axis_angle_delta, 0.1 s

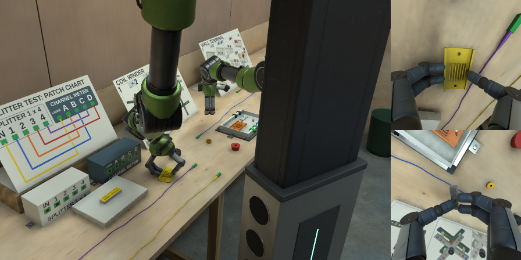R 641 -234 93, 0 -1 -100, -90 44 0, 3, tips 0 -10 129, 12 10 131, -12 10 131. L 429 70 4, -10 -11 -99, -69 -71 15, 35, tips 0 26 128, 12 -26 130, -12 -26 130. Base. Camera -575 556 785, 76 -45 -47, -50 -86 2

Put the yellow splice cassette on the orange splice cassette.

right position: 0.0 0.0 0.0; gripper: 0.0; thumb: 0.0 0.4 -0.3; index: 0.0 -0.4 -0.2; middle: 0.0 -0.2 -0.1
left position: 0.0 0.0 1.1; gripper: 2.0; thumb: 0.0 -0.5 -0.2; index: 0.0 0.3 -0.1; middle: 0.0 0.3 -0.1
base: 0.0 0.0 0.0
